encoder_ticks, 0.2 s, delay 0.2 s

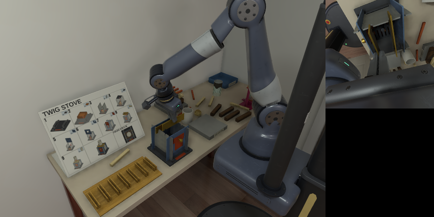R joints -41 29 99 -15 66 139, 360 192 190, 0 -32 -95, 100 0 0, 2. Torso joints 540. Base. Camera -210 749 748, 63 -56 -54, -66 -75 -1
1580,2374,3169,1875,2801,3626,2,540,0,0,2048

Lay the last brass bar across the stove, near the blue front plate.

1579,2383,3173,1873,2787,3628,0,540,0,0,2048
